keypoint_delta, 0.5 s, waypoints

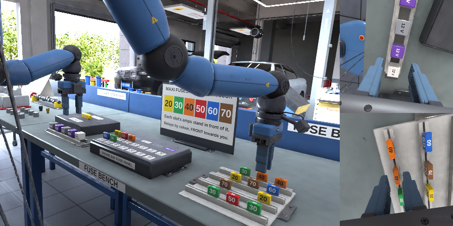R 272 253 663, 0 100 0, -65 0 -76, 24. L -382 193 1004, 0 100 0, 65 0 76, 44. Base. Camera 1176, 1 18 98, 100 -5 0

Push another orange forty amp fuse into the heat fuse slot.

R500518500499501501499501501 L500500500 B500500500
